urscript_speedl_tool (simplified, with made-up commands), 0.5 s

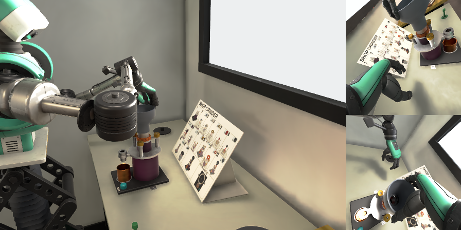R -133 348 998, -3 100 2, 44 -1 90, 96, tips 14 -12 123, 21 106 124, 4 104 126, -12 100 122, -28 100 105. L -154 457 1213, 0 100 0, -79 0 62, 60, tips 15 -9 124, 24 -84 125, 7 -84 125, -10 -40 66, -21 -39 60. Base. Camera 651, -1 35 94, 100 2 0

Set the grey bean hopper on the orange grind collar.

right: speedl(in_tool([0.001, -0.007, 0.000, 0.00, 0.00, 0.00]), a=5)
right: rq_move(23)
right: set_thumb([-0.001, -0.003, 0.000])
right: set_index([-0.002, 0.001, -0.001])
right: set_middle([0.000, 0.000, 0.000])
right: set_ring([0.000, 0.000, 0.000])
right: set_little([0.000, 0.000, 0.000])
left: speedl(in_tool([0.000, 0.000, 0.000, 0.00, 0.00, 0.00]), a=5)
left: rq_move(96)
left: set_thumb([0.000, 0.000, 0.000])
left: set_index([0.000, 0.000, 0.000])
left: set_middle([0.000, 0.000, 0.000])
left: set_ring([0.000, 0.000, 0.000])
left: set_little([0.000, 0.000, 0.000])
set_base([0.000, 0.000, 0.000])
